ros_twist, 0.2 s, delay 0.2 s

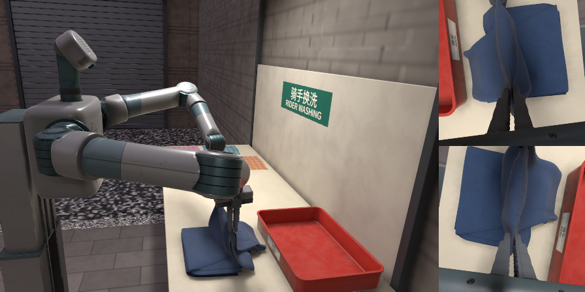R 589 -100 163, 7 16 -99, 100 4 8, 8. L 580 96 164, 8 -16 -98, -100 -4 -8, 8. Base. Camera 329 -1058 775, 19 94 -29, 98 -19 4

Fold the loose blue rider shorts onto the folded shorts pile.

right_twist: {linear: {x: -0.100, y: -0.003, z: -0.081}, angular: {x: -0.01, y: -0.15, z: 0.03}}
right_gripper: {position: 0.004}
left_twist: {linear: {x: -0.100, y: -0.004, z: -0.078}, angular: {x: 0.01, y: -0.15, z: 0.00}}
left_gripper: {position: 0.007}
cmd_vel: {linear: {x: 0.000, y: 0.000}, angular: {z: 0.00}}
